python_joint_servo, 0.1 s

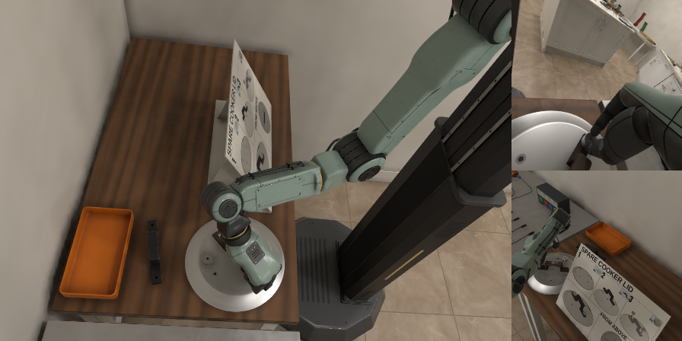R joints -26 11 85 36 -109 -105, 386 269 929, 0 0 -100, -76 65 0, 0, tips 19 43 149, 21 70 150, 8 53 90, -14 49 80. Torso joints 833. Base. Camera 499 588 1862, -9 -55 -83, -99 -3 13
arm.servo_j([-0.459, 0.199, 1.486, 0.625, -1.905, -1.833])
arm.gripper.move(0.000)
arm.move_thumb(0.019, 0.043, 0.149)
arm.move_index(0.021, 0.070, 0.150)
arm.move_middle(0.008, 0.053, 0.090)
arm.move_ring(-0.014, 0.049, 0.080)
torso.move(0.833)
base.move(0.000, 0.000, 0.000)

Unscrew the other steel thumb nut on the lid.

arm.servo_j([-0.440, 0.154, 1.582, 0.652, -1.869, -1.692])
arm.gripper.move(0.017)
arm.move_thumb(0.018, 0.030, 0.149)
arm.move_index(0.019, 0.085, 0.150)
arm.move_middle(0.008, 0.053, 0.089)
arm.move_ring(-0.014, 0.048, 0.080)
